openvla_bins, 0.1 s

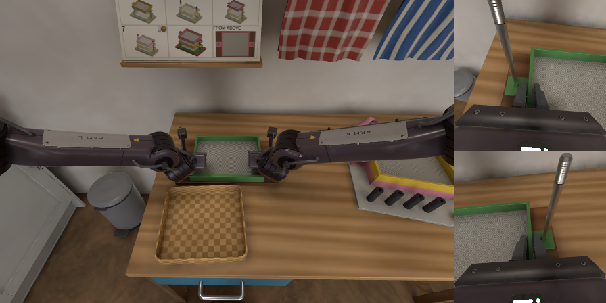R 123 17 723, 2 -10 100, 100 1 -1, 15. L -121 19 727, 1 -9 100, 100 1 -1, 15. Base. Head 0 47. Camera 596, 0 -68 -73

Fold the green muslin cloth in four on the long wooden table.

127 128 121 128 128 128 43 128 128 121 128 128 128 43 128 128 128 128 128
